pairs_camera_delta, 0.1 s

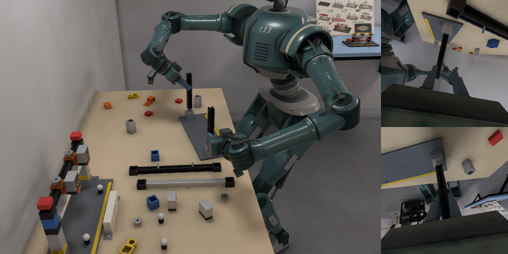R -13 -172 1421, 69 51 52, -27 -49 83, 19. L 85 28 1103, -25 -25 94, -96 15 -22, 34. Base. Camera 734, -1 -86 -51

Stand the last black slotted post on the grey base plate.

R: position x=+0 y=+4 z=+3 rotation rx=+0.0 ry=+0.0 rz=-0.1 grip=-19
